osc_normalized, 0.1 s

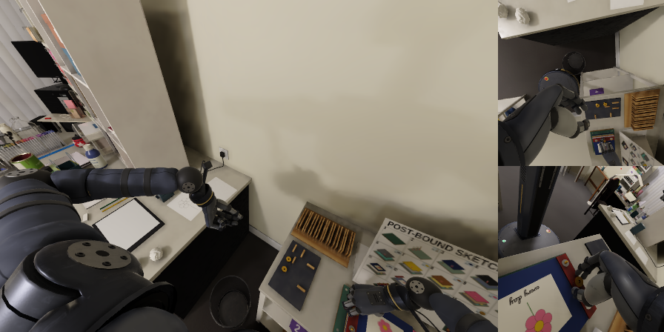R 407 -224 62, 0 0 -100, -42 91 0, 24, tips 15 28 124, 23 67 126, 6 66 125, -10 41 66, -22 39 59. L 388 235 305, 33 -81 -49, 19 -45 87, 17, tips 15 -31 125, 24 -62 126, 6 -63 125, -10 -40 66, -21 -39 60. Base. Camera 125 41 808, 67 37 -64, 48 -88 0

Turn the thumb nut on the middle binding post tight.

[-0.003, -0.001, -0.001, -0.004, 0.004, 0.329, 0.52, 0.000, 0.000, 0.000, 0.000, 0.000, 0.000, 0.000, 0.000, 0.000, 0.000, 0.000, 0.000, 0.000, 0.000, 0.000, 0.000, 0.000, 0.000, 0.000, 0.000, 0.000, 0.66, 0.000, 0.000, 0.000, 0.000, 0.000, 0.000, 0.000, 0.000, 0.000, 0.000, 0.000, 0.000, 0.000, 0.000, 0.000, 0.000, 0.000, 0.000]
